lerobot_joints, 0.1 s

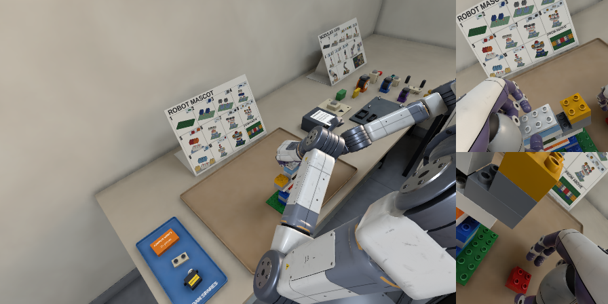R joints 24 48 -72 113 2 -62 76, 426 -176 52, 0 0 -100, 100 3 0, 49, tips 15 15 124, 23 79 125, 6 79 125, -10 40 66, -22 40 59. L joints 23 17 -59 119 -1 -90 71, 428 -27 185, 1 -24 -97, -100 -6 0, 21, tips 17 -22 107, 17 -70 109, 6 -45 63, -10 -43 56, -22 -42 51. Torso joints 805. Base. Camera 114 481 784, 58 -45 -68, -66 -74 -8
{"right_j1.pos": 24.5, "right_j2.pos": 48.0, "right_j3.pos": -71.6, "right_j4.pos": 112.7, "right_j5.pos": 2.0, "right_j6.pos": -62.4, "right_j7.pos": 75.7, "right_grip.pos": 51, "right_thumb_x.pos": 15.0, "right_thumb_y.pos": 14.9, "right_thumb_z.pos": 124.2, "right_index_x.pos": 23.3, "right_index_y.pos": 78.6, "right_index_z.pos": 125.3, "right_middle_x.pos": 5.9, "right_middle_y.pos": 78.5, "right_middle_z.pos": 124.9, "right_ring_x.pos": -9.7, "right_ring_y.pos": 40.0, "right_ring_z.pos": 66.1, "right_little_x.pos": -21.7, "right_little_y.pos": 39.5, "right_little_z.pos": 59.3, "left_j1.pos": 22.7, "left_j2.pos": 16.6, "left_j3.pos": -58.9, "left_j4.pos": 119.5, "left_j5.pos": -0.6, "left_j6.pos": -89.6, "left_j7.pos": 70.8, "left_grip.pos": 22, "left_thumb_x.pos": 16.7, "left_thumb_y.pos": -21.6, "left_thumb_z.pos": 106.9, "left_index_x.pos": 17.3, "left_index_y.pos": -69.6, "left_index_z.pos": 108.6, "left_middle_x.pos": 6.1, "left_middle_y.pos": -45.0, "left_middle_z.pos": 62.6, "left_ring_x.pos": -10.3, "left_ring_y.pos": -43.2, "left_ring_z.pos": 56.0, "left_little_x.pos": -22.0, "left_little_y.pos": -41.9, "left_little_z.pos": 50.9, "t1.pos": 804.9, "forward.pos": 0.0, "left.pos": 0.0, "turn_left.pos": 0.0}

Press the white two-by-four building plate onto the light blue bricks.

{"right_j1.pos": 24.5, "right_j2.pos": 48.0, "right_j3.pos": -71.6, "right_j4.pos": 112.7, "right_j5.pos": 2.0, "right_j6.pos": -62.4, "right_j7.pos": 75.7, "right_grip.pos": 51, "right_thumb_x.pos": 15.0, "right_thumb_y.pos": 14.4, "right_thumb_z.pos": 124.2, "right_index_x.pos": 23.3, "right_index_y.pos": 79.4, "right_index_z.pos": 125.3, "right_middle_x.pos": 5.9, "right_middle_y.pos": 78.9, "right_middle_z.pos": 124.8, "right_ring_x.pos": -9.7, "right_ring_y.pos": 40.0, "right_ring_z.pos": 65.9, "right_little_x.pos": -21.5, "right_little_y.pos": 39.5, "right_little_z.pos": 59.4, "left_j1.pos": 23.1, "left_j2.pos": 16.3, "left_j3.pos": -58.6, "left_j4.pos": 120.2, "left_j5.pos": -0.2, "left_j6.pos": -90.6, "left_j7.pos": 70.5, "left_grip.pos": 27, "left_thumb_x.pos": 16.7, "left_thumb_y.pos": -19.6, "left_thumb_z.pos": 105.9, "left_index_x.pos": 16.7, "left_index_y.pos": -75.2, "left_index_z.pos": 107.7, "left_middle_x.pos": 6.1, "left_middle_y.pos": -44.0, "left_middle_z.pos": 68.6, "left_ring_x.pos": -10.3, "left_ring_y.pos": -42.2, "left_ring_z.pos": 59.0, "left_little_x.pos": -22.0, "left_little_y.pos": -40.9, "left_little_z.pos": 53.8, "t1.pos": 805.0, "forward.pos": 0.0, "left.pos": -0.2, "turn_left.pos": 0.0}
